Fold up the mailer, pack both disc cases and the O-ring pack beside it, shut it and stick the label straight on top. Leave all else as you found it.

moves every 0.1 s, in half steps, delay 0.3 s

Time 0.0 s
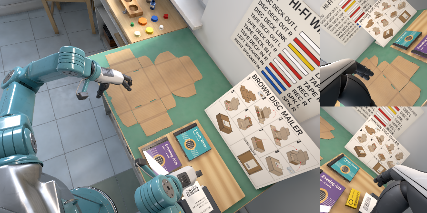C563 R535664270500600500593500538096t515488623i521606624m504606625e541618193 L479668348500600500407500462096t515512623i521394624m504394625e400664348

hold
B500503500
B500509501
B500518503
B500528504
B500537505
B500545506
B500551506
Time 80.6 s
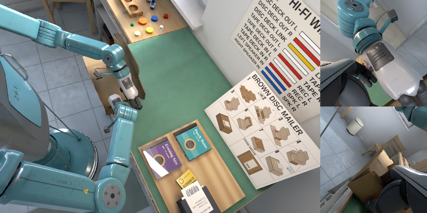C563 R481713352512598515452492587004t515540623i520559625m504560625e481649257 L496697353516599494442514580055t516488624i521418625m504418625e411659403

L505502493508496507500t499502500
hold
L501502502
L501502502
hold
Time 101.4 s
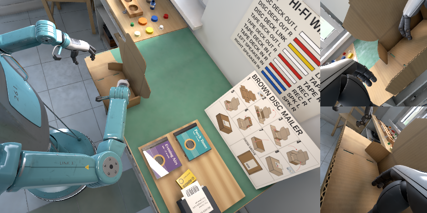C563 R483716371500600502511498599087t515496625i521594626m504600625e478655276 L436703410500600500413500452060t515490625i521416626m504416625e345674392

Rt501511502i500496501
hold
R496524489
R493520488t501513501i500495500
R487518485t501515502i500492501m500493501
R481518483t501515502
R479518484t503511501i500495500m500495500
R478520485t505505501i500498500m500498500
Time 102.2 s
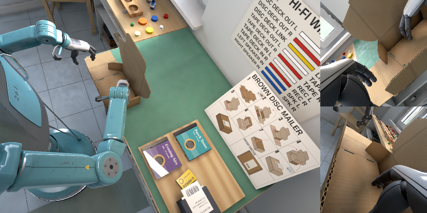C563 R483716370500600501511499599083t513498626i521594627m504600625e477655275 L436703410500600500413500452060t515490625i521416626m504416625e345674392

R479522487t506501500i500501500m501500500
R487528489t507497500i500503500
R492530491t507495500i501504500m500502500
R495530491t506494500i501505499
Rm500503500
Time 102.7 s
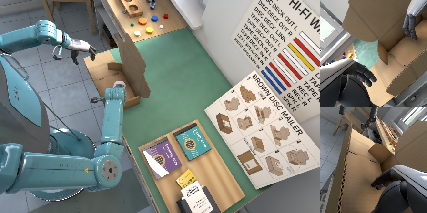C563 R480716368501600500510500599072t509506626i520591627m504595626e477656273 L436703410500600500413500452060t515490625i521416626m504416625e345674392

Rt504495499i501504499
Rt504495499
L505502497500496500500
Rt504494500i500501500 L513510483500480500500
L526520473500464500500e539518443
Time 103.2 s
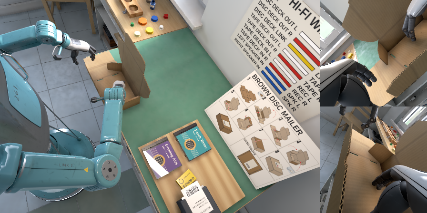C563 R479716369501600500510500599078t511502626i521596626m504594625e477656273 L436703410500600500413500452060t515490625i521416626m504416625e345674392

L541522479500456500500e556516461
L552522493500456500500e567512492
L567524508500464500500e579508517
Rt504495499 L573522511500478500500t500502500i500498500m500498500e576500535
L561514502503506498500e546494548
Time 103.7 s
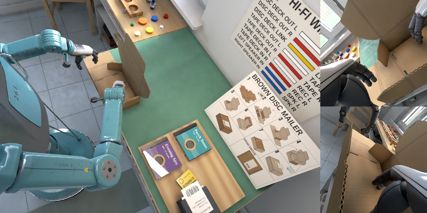C563 R479716369501600501510499599081t511501626i521598626m504595625e476656273 L443707405500600500428500431060t515490625i521416626m504416625e356678384

L542508489506532494500t501503500i500496500m500496500e511492547
L531506478504544495500t502503500e494492538
L525504472502544496500t502505500i500496500m500497500
L526502464501536497500t502505500m500497500
L527502455500526500500t502506500i500496500m500497500
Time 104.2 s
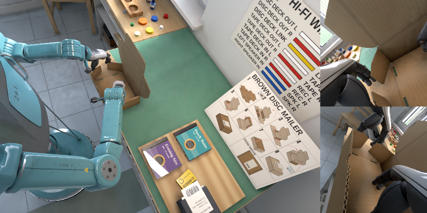C563 R479716369501600501510499599081t511500625i521598626m504594625e476656273 L457711405502600502427503432066t514493624i521413626m504413625e366677394

L530500448498514501500t502506499i500496499m500497500
L528500449t502507499i500494499m500496500
L520502463t503506499i500495499
L510500478501500502500t503506500i500495500m500497500
L506500487t502506500i501494500m500496500e511498503
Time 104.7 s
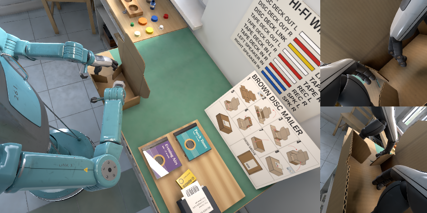C563 R479716369501600501510499599081t511500625i521598626m504594625e476656273 L464711395504600502413504452077t514500624i521408625m504408625e371677394

L507502489e509498508
L506502490t501505500i501494500m500495500e509498504
L506502487t500505499i501494499m500496500
L507500489498500501500t500506499i500494499m500495500
L506500490e510498506
